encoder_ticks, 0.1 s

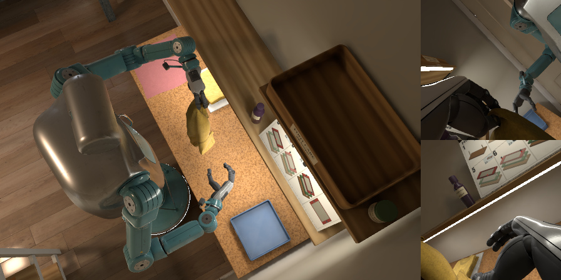R joints -34 19 21 119 100 -43 3, 317 -250 292, 30 92 -26, 95 -31 0, 52, tips 15 13 124, 21 80 126, 4 80 125. L joints 54 16 -39 97 99 -77 -41, 387 -44 473, -10 -49 -87, 20 84 -50, 0, tips 15 -44 122, 26 -54 125, 4 -57 124. Torso joints 501. Base. Camera 108 -497 1698, 17 25 -95, 81 -59 -1
1656,2262,2291,3407,3189,1556,2078,52,15,13,124,21,80,126,4,80,125,2665,2228,1608,3151,3170,1175,1577,0,15,-44,122,26,-54,125,4,-57,124,501,0,0,2048

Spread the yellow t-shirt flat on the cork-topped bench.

1665,2251,2285,3382,3194,1548,2053,52,15,13,124,21,80,126,4,80,125,2646,2220,1614,3141,3159,1169,1559,0,18,-65,112,20,-39,117,4,-50,121,520,0,0,2048
